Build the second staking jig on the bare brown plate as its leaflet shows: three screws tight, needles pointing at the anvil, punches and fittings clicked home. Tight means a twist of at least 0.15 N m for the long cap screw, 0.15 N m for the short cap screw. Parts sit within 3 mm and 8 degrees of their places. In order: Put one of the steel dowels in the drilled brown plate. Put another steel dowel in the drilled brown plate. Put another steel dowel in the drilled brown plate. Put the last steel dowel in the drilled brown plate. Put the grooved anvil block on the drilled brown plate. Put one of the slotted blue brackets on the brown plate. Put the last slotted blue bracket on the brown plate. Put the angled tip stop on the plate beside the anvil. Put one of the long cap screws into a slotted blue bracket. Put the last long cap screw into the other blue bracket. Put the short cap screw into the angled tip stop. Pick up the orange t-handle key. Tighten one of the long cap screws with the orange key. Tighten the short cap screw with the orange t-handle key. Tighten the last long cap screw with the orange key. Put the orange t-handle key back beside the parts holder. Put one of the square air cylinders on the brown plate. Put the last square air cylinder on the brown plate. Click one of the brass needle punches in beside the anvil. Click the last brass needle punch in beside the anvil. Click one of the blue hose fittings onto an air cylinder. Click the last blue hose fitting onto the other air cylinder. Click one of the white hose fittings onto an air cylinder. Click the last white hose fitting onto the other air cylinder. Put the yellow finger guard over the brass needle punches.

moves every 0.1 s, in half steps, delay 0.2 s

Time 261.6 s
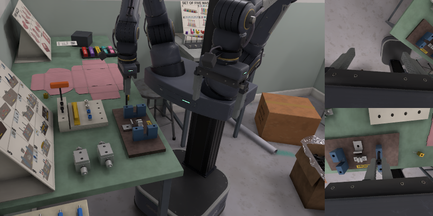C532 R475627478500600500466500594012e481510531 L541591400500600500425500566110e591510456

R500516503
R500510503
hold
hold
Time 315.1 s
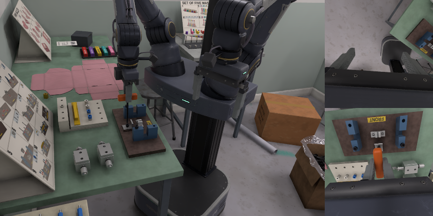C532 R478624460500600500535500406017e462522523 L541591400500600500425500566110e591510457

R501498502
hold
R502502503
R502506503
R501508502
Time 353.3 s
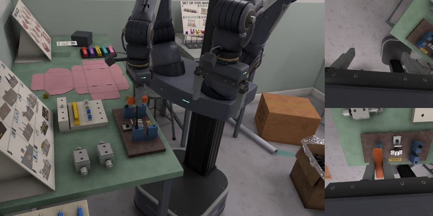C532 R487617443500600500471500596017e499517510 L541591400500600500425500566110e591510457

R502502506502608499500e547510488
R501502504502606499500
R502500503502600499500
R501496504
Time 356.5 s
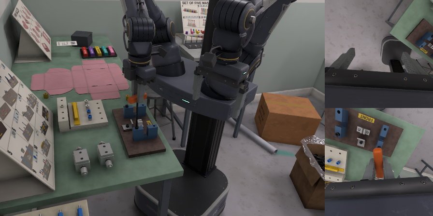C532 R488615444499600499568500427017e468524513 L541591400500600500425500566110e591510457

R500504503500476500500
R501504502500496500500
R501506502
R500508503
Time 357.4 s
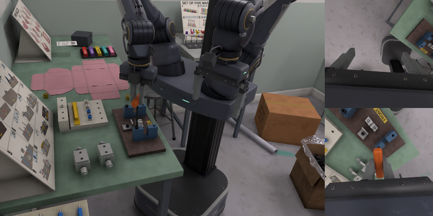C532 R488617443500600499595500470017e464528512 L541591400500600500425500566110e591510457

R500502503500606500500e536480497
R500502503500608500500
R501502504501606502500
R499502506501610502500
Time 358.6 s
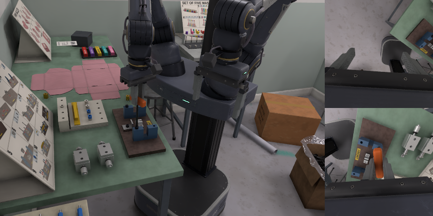C532 R488617443499600500422499438017e482519511 L541591400500600500425500566110e591510457

R501502507503608500500
R501502507503610500500
R501502507503610500500
R501502507503610498500e543500489
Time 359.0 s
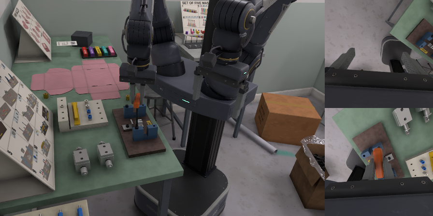C532 R488617443500600500401500515017e489518511 L541591400500600500425500566110e591510457

R501502507503610498500
R502502506503610500500
R502502506503608500500
R502502506502610499500
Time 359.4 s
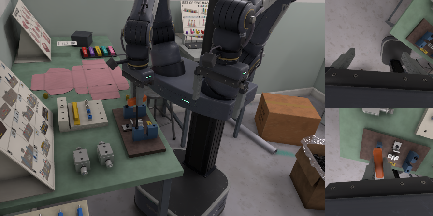C532 R487617443501600500444501583017e497517510 L541591400500600500425500566110e591510457

R502502506502608499500
R502502506502608499500
R501502504502606499500
R502502503502600499500
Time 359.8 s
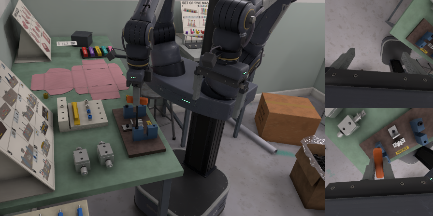C532 R487617443501600499513501599017e506518508 L541591400500600500425500566110e591510457

R502496503
R501492504500506500500
R501488504
R501486504500488497500
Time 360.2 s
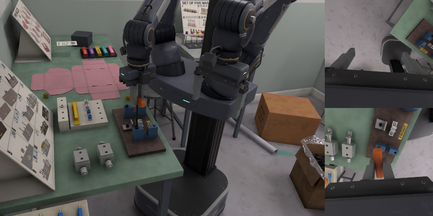C532 R487617443500600499576500565017e513519507 L541591400500600500425500566110e591510457

R501492502502450499500
R500496503500410500500
R500498503500392500500
R500498503500388500500
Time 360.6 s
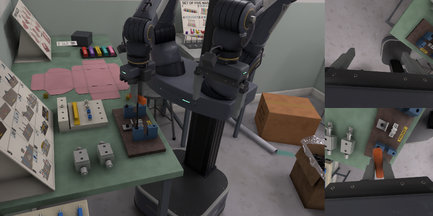C532 R488615444501600500562499579017e511518508 L541591400500600500425500566110e591510457

R500498503500384500500
R500498503499386498500
R500498503499386498500
R500498503500386500500
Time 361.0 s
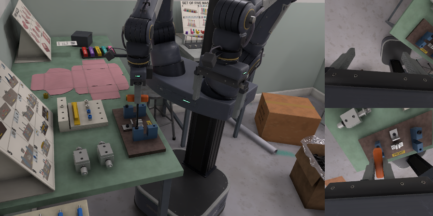C532 R488615444501600501492499600017e501517510 L541591400500600500425500566110e591510457

R500498503500384500500e470504504
R500500503500388500500
R501500504500384500500
R500498503500384500500
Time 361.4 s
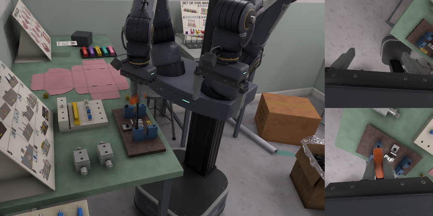C532 R488615444501600501419500559017e493517511 L541591400500600500425500566110e591510457

R500498503500386500500
R500498503500388500500
R500498503500384500500
R500498503499388498500
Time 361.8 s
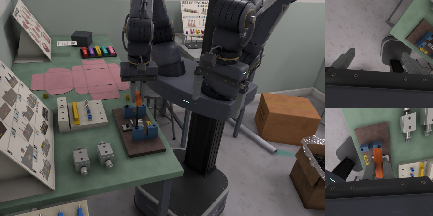C532 R488615444499600502406500466017e485518512 L541591400500600500425500566110e591510457

R500498503499386498500
R500500503500386500500
R501500502498388501500
R501498502498384501500
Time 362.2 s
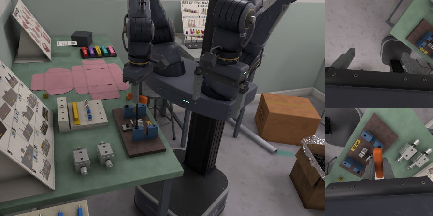C532 R487615444499600500467500406017e477520513 L541591400500600500425500566110e591510457

R500498503500384500500
R500498503500384500500
R500498503500384500500
R502500503500396500500
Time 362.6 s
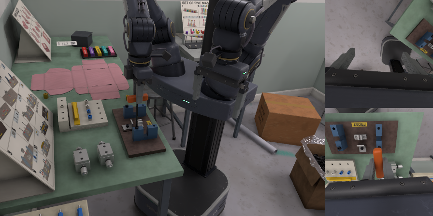C532 R488615444499600499550500413017e470523513 L541591400500600500425500566110e591510457

R501502502500436500500
R500504503499478498500
R500504503500496500500
R500506503
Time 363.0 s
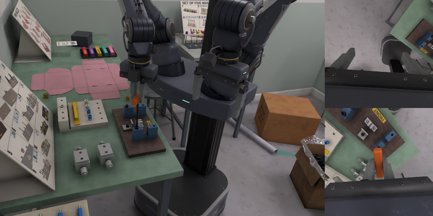C532 R488615444499600499595500468017e464527513 L541591400500600500425500566110e591510457

R501508502500500500500
R500508503
hold
hold
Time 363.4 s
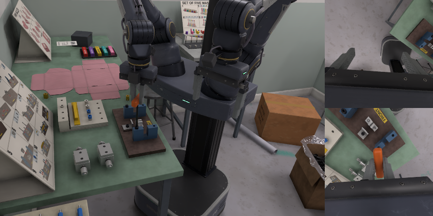C532 R488617443500600499595500470017e464528513 L541591400500600500425500566110e591510457

R500502503500544500500e517490499
R501502504500586500500
R501502504500602500500
R500502503500604500500
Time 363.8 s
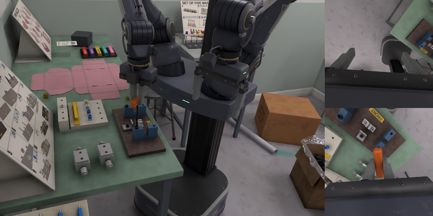C532 R488617443500600499591500458017e465527513 L541591400500600500425500566110e591510457

R500502503500602500500
R500502503501602502500
R498502504501602502500
R499502506500602500500
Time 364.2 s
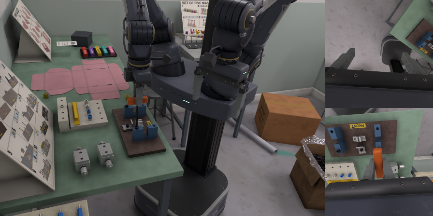C532 R488617443499600499527499404017e472523512 L541591400500600500425500566110e591510457

R499502506500604500500
R499502506503606500500
R499502506503606500500
R499502506503602500500
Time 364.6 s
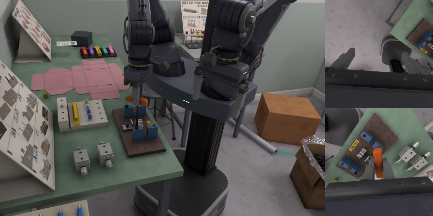C532 R488617443499600499461499408017e478521512 L541591400500600500425500566110e591510457

R499502506503602500500
R499502506503600500500
R501502507503576500500
R501502507503550500500
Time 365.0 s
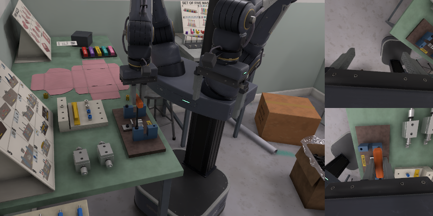C532 R488617443499600500404499471017e485519511 L541591400500600500425500566110e591510457

R501502507502540499500e518500494
R501502507502538499500
R501502507504536499500
R499502506504536499500
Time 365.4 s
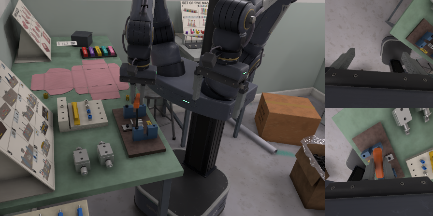C532 R488617443500600500400500509017e489518511 L541591400500600500425500566110e591510457

R501502507503538498500
R501502507503536500500
R501502507503538500500
R501502507502536499500
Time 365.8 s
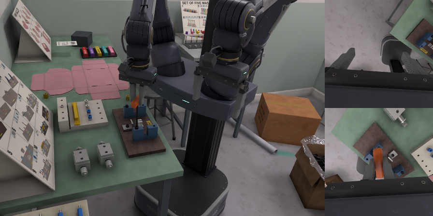C532 R487617443500600500406500535017e491518510 L541591400500600500425500566110e591510457

R501502507502528499500
R500498503500492500500
hold
hold
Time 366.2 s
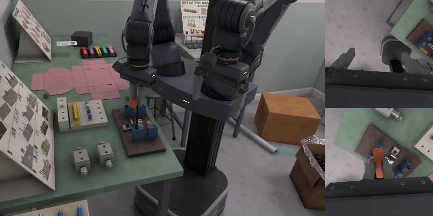C532 R488617443500600500415500552017e494517510 L541591400500600500425500566110e591510457

hold
hold
R500498503500490500500
R500496503500482500500
R500488503500488500500
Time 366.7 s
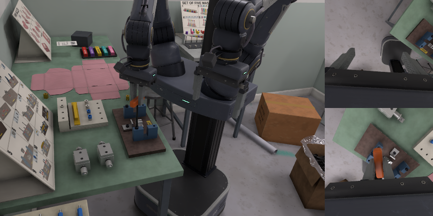C532 R487617443500600500411500546017e493517510 L541591400500600500425500566110e591510457

R497478505
R475466517500506500500
R448460531500514500500
R420478548500522500500
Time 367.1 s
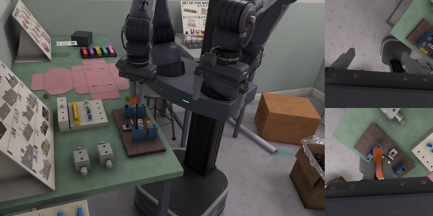C532 R487614444500600500408500540017e492517512 L541591400500600500425500566110e591510457

R402498560500526500500
R394508563500530500500
R397508563500532500500
R399510562501534502500
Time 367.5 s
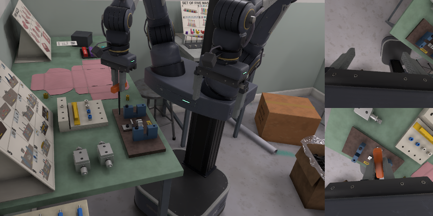C532 R471610453500600500415500553017e486514520 L541591400500600500425500566110e591510457

R396510562501534502500
R394510563500534500500
R394508563500534500500
R396508562501534502500
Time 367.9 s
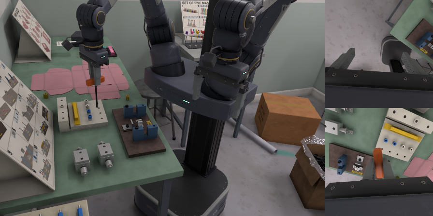C532 R445613468500600500433500574017e478513526 L541591400500600500425500566110e591510457

R396510562501532502500
R396512562500528500500
R399512559500526500500
R420516548501520502500
